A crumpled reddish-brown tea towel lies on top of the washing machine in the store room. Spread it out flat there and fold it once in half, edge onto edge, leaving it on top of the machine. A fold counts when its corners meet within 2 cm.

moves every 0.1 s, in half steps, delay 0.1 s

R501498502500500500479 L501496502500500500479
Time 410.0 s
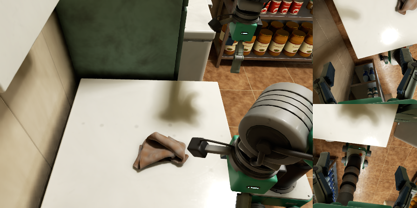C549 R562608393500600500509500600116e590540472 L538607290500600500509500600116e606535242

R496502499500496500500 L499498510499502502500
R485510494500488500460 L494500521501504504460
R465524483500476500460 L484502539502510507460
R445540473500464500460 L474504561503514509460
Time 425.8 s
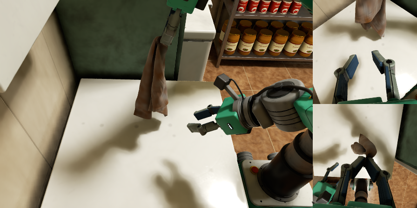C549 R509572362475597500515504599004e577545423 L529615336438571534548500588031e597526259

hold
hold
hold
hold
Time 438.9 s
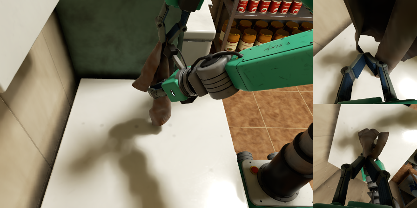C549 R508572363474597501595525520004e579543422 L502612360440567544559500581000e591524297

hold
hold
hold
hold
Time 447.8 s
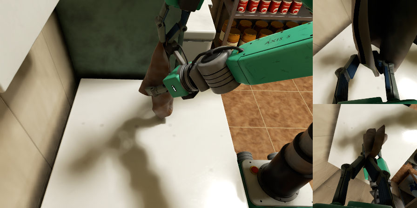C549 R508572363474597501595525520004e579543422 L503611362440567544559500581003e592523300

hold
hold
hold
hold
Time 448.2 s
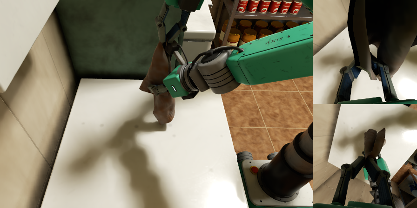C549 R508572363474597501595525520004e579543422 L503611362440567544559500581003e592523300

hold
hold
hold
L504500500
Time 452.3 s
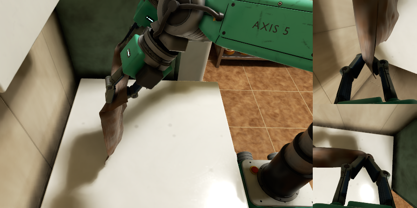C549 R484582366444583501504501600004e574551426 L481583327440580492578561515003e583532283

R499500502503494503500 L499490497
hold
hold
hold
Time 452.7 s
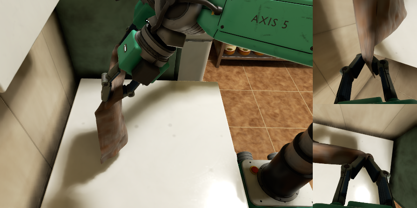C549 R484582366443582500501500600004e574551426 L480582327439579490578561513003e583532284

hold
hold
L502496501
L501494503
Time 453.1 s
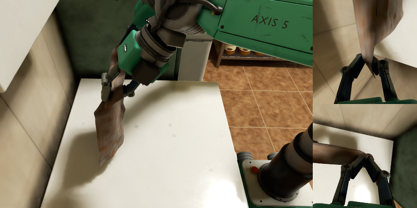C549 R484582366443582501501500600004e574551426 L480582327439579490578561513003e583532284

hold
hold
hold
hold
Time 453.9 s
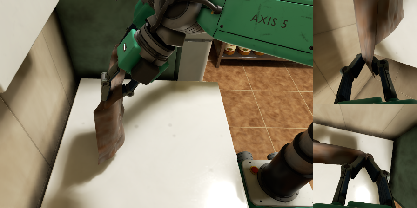C549 R484582366443582501501500600004e574551426 L480582327439579490578561513003e583532284

R509508504 L508508501
R515520506 L516522502
R527538508501500498500 L528538504
R540554509500500496500 L540554507498500499500
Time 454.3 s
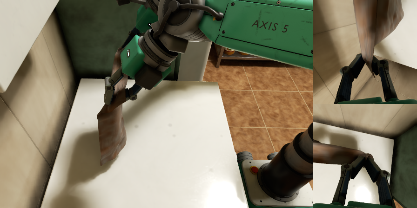C549 R486587367443582501501500600004e573551431 L483587327439579491578561513003e584531283

R553566507499500491500 L554568505497500497500e501498492
R561572508501500487500 L564572505496500494500e503498493
R568574507499500485500 L569574505496500494500e504496500
R573572506500500483500 L573572504496498494500e503494508
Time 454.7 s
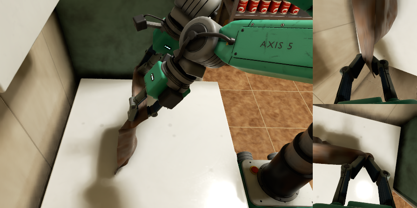C549 R499603368450586500501500600004e572553439 L496604328441580488579560512003e587529281

R574572507501500481500 L575572505497498492500e502496511
R575572505501502481500 L575572505497498492500e499498515
R575572505499502480500 L575572505497498492500e495502519
R575572505499500480500 L576572503495498492500e493504523
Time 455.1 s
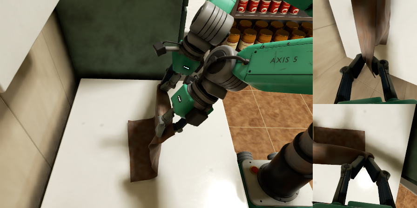C549 R515620368462592500502500600004e571557445 L512620329446583485582556512003e588527285

R573572504500500483500 L574572503e490508526
R573572504500500483500 L573572504496500494500e489512530
R573570504501500481500 L574572503495498492500e485516533
R573570504501500481500 L574572503497498492500e481520533
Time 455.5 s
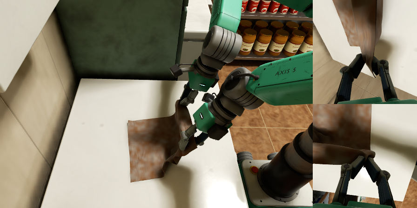C549 R531636369474597500501500600004e569563448 L528637329450585482585552511003e587528291

R570564503499500485500 L573566504496500494500e481522533
R568558502499500487507 L570558503496500494510
R559542503500500489500 L559544501498498495506
R547528501501500492521 L547528501499498497514
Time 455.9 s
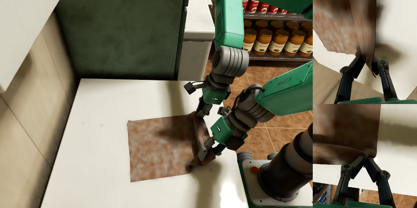C549 R545649370484599500501500600004e568569449 L542650330453586480586549510003e584532299

R534514500 L534514500
R524504499501500498531 L523506500501500498513
R511498500 L513500501
hold
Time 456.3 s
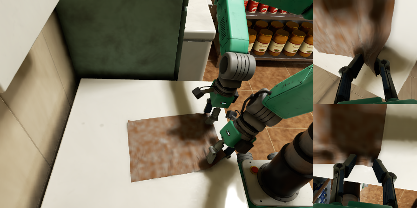C549 R550651370486599501502500600036e568569449 L548653330454586479587549511025e584532300

hold
R502496501 L503494499500500500503
R506488502 L508488495
R507478505500502500500 L512480492500502500504
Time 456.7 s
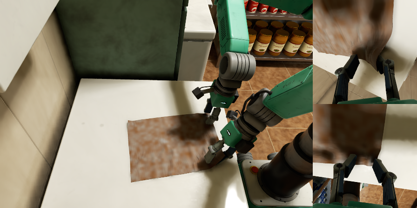C549 R550651370486599501502500600036e568569449 L548652330454587479587548511028e584531300

R503466508498510499500 L511468487501502496500
R495456509496524499500 L504458484503502493504e518476453
R476448508494544498500 L489448483505504482500e516480429
R459446506493564495500 L473442486507506475500e511492410
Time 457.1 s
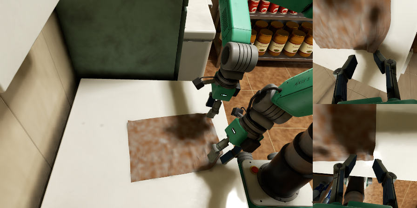C549 R548642372487599500521502598036e569565452 L548643327460590482590542509036e589526290

R443446504491584495500 L450440492511508470500e495518400
R428448503492596493500 L433444496511510466500e476546405
R422456502492602493500 L422454496511512466500
R423464505492602493500 L419462499512512468500
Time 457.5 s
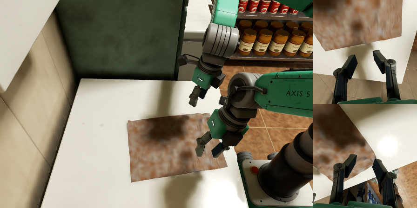C549 R533631373494600501579505561036e570562449 L534632325483598492598518506036e585533271

R431472506495592492500 L426470504509512476500
R442478506497578492500 L436478505507510481500
R461484507498556495500 L453484506505508487500
R476488506498534499500 L471490504503504493500
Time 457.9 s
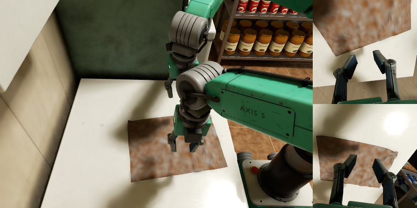C549 R519627374501600500600499503036e569562443 L519627326499600500600501499036e578544270

R490494503500516500500 L490492505
hold
hold
R503496503499500502500 L502498501
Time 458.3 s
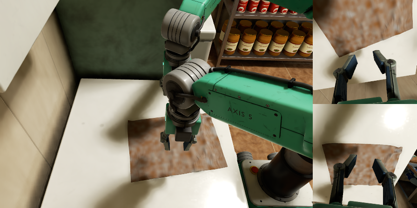C549 R518627374501600500600499499036e569562441 L518627326500600500600500499036e577545271

hold
hold
R503508499500498500500 L504506501
R501520496500496500497 L508520501500498500500
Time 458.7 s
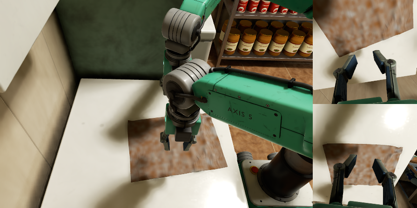C549 R518627374500600500600500499036e569563442 L518627326500600500600500499036e577545271

R499540491500492500500 L511538498500492500500e487524495
R498554489500490500500 L513554499500490500500e484528496
R497568486499488502500 L516568498502488501500
R497574486499488502500 L518574498500488500500
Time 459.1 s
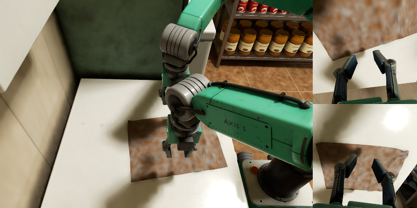C549 R517639371500600500600500506033e567569439 L520639325500600500600500506036e575549270

R498570489499488502500 L518568498500490500500
R499560491499492502500 L513558499500492500500
R501544496500496500500 L509544499
R503530499500498500500 L506530500500498500500
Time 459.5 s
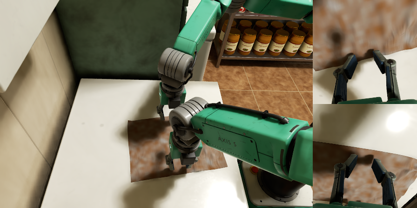C549 R516653369500600500599500512033e565577435 L523653325500600500599500512036e572554272

R502518501 L504518501
R504510501 L503510503
R504504501 L503504503500500500497
L502504501500500500496
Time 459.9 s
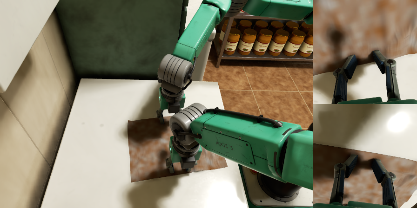C549 R516656368500600500599500513033e565579435 L523656325500600500599500512036e571555273

L502504501500500500508
Le495516496
hold
hold
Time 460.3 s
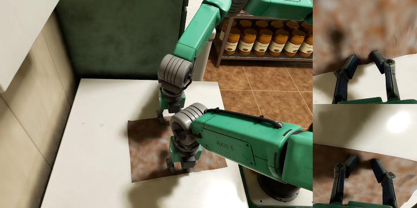C549 R516656368500600500599500513033e565579435 L523656325500600500599500512034e571556272

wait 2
R501504503500500500490 L502504501500500500490
R501502503500500500490 L502504501500500500490
R502502501500500500490 L502502501500500500490
hold
R503500503 L502502501500500500490
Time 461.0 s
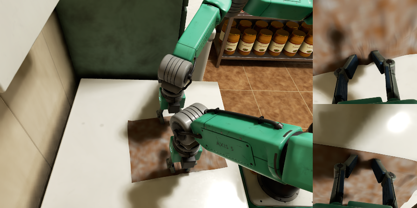C549 R516656368500600500599500513023e565579435 L523656325500600500599500512024e571555272

R503500503500500500490 L502502501500500500490
R501500503500500500490 L502504501500500500490
R502500501500500500490 L502502501500500500490
R502502501
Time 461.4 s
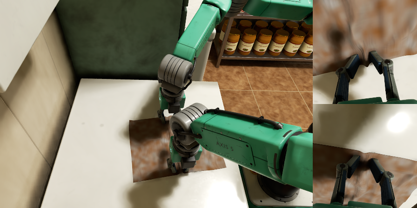C549 R516656368500600500599500513022e565579435 L523656325500600500599500512014e571556272

L502502501500500500493
R503500503500500500493 L502502501500500500493
R503500503500500500493 L502502501500500500495
R502500501
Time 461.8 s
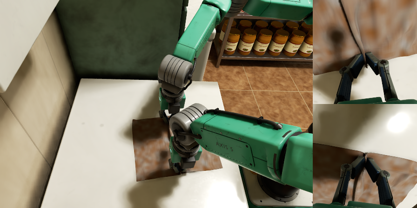C549 R516656369499600500599500513004e565579435 L523656325500600500599500512004e571556272

hold
hold
R501502503
hold
hold
hold
R502500501
hold
R501502503
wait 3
R502500501
hold
hold
R501502503
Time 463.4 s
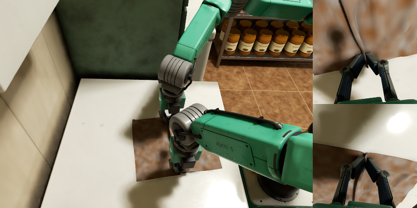C549 R516656368499600500599500513004e565579435 L523656325499600500599501512003e571556272

hold
hold
hold
R502500501
L502504501
R501502503
L502502501
hold
hold
hold
R502500501
hold
hold
R501502503
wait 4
R502500501
hold
R501502503
hold
hold
R502490501 L502492501
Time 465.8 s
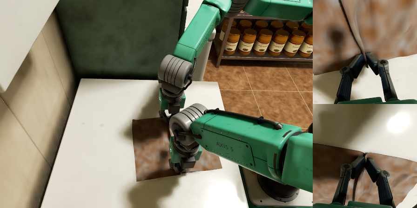C549 R516656369499600500599501513004e565579435 L523656325499600500599501512003e571556272

R499476502499500502500 L500478500499500502500
R493454502497500507500 L494454500500500506500
R487436499498500512500 L485436501498500510500
R471428497497500518500 L468428499497500518500
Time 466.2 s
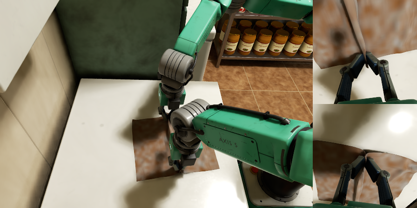C549 R514648368495600499599505513004e566574436 L521648324495600500599505512003e574550271

R452432497495500524500 L453430495497500525500e516470504
R432438493494500532500 L435438492496500533500e512476509
R420446491495500536500 L420446491494500538500e506482519
R414450489495500541500 L414450491493500540500e503484525
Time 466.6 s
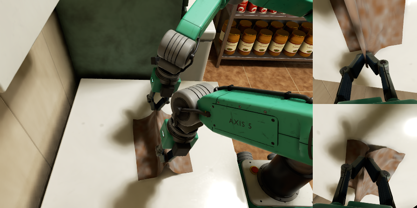C549 R500634366473596496595528512004e567567435 L506635323473596497595528512003e577543273

R412450490494500543500 L412450490495500541500e502488529
R414450491494500543500 L414448491494500543500e499492530
R416450491495500541500 L414450489494500543500
R422454492495500536500 L422454492494500538500
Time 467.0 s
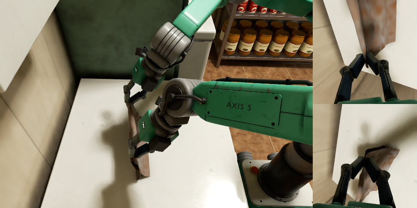C549 R480624364445583493582555511004e568566430 L487624320445583493583555510003e578540279

R436462493496500533500 L436462493496500533500
R455472496497500525500 L456472496498500523500
R473480498498500516500 L473480498499500515500
R489490500 L487488499499500508500
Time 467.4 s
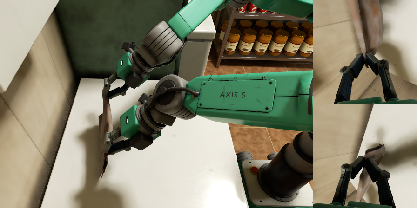C549 R469618363431572491571569509004e568567426 L476618319431572492572569509003e578539284

R499496502499498504500 L499494502499500504500
L504496501
hold
hold
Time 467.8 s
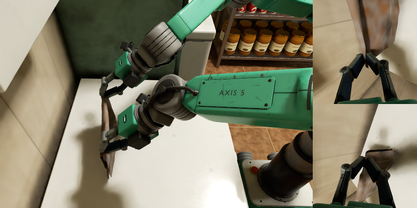C549 R469618363430571490570571510004e568567426 L475618319430571491571570509003e578539285

hold
R504496501
hold
hold
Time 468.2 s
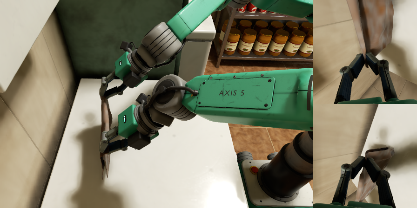C549 R469618362430571490570571510004e568567426 L475618319430571491571570509003e578539284

hold
hold
hold
hold
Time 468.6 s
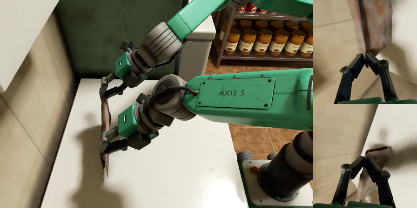C549 R469618362430571490570571510004e568567426 L475618319430571491571570509003e578539284

hold
hold
hold
hold
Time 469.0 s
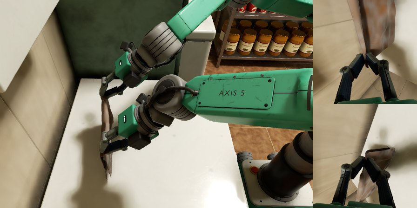C549 R469618362430571490570571510004e568567426 L475618319430571491571570509003e578539284

hold
hold
hold
hold
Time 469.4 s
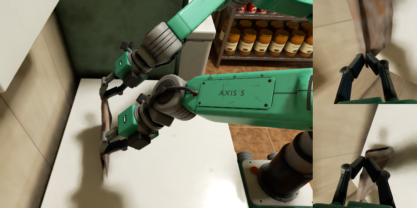C549 R469618362430571490570571510004e568567426 L475618319430571491571570509003e578539284

hold
hold
hold
hold
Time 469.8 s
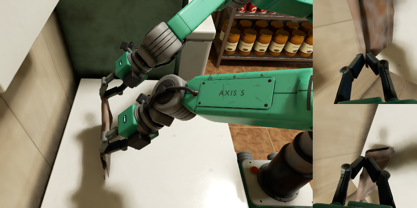C549 R469618362430571490570571510004e568567426 L475618319430571491571570509003e578539284

hold
hold
hold
hold
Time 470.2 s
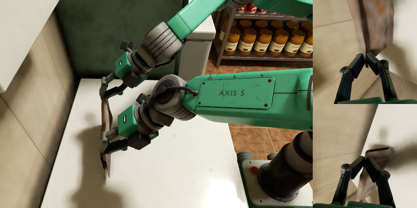C549 R469618362430571490570571510004e568567426 L475618319430571491571570509003e578539284

hold
hold
hold
hold
hold
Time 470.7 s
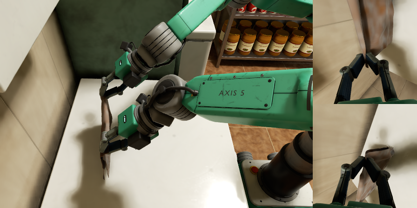C549 R469618362430571490570571510004e568567426 L475618319430571491571570509003e578539284

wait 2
R506498502 L504500501
R507508503499502504500 L506508502499500504500
R511522504500502506500 L511522504499500508500
R523538507498502510500 L523538507498500510500e494508517
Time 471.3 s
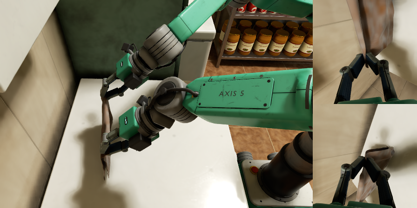C549 R470621362428569491569572509004e568567427 L476621319428569491569572509003e578539286

R536552507498500512500 L535552505498498512500e490514515
R550562508499500513500 L549564506498498512500e488520510
R563570509499500513500 L561570508498500512500e483528500
R571572510498502510500 L570568512500500511500
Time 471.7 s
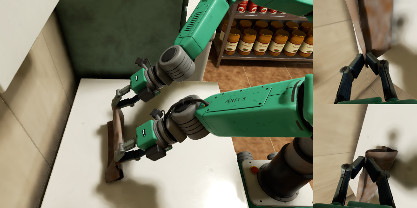C549 R480635364422562490561579508004e568566432 L486635320423563490562578507003e576542288

R573568511497502507500 L573564511501500509500
R570558512498500506500 L571558510499500508500
R564548512500500504500 L565548510
R555534508 L554534510499500504500
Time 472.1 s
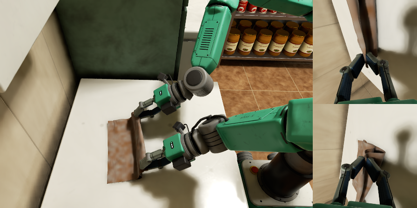C549 R495648366419558490557582507004e567570437 L501648322419558490558581508003e573548286

R543520506499500502500 L543522506
R528508504 L528510504
R518502505 L518502503
hold
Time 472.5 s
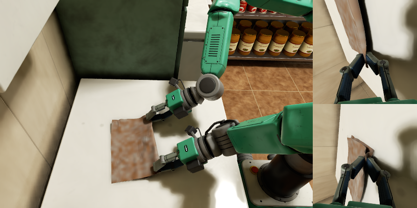C549 R501652367418557490557582507004e566571438 L508652323419557490557582507003e572549287

R504498501
hold
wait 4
R501496498
hold
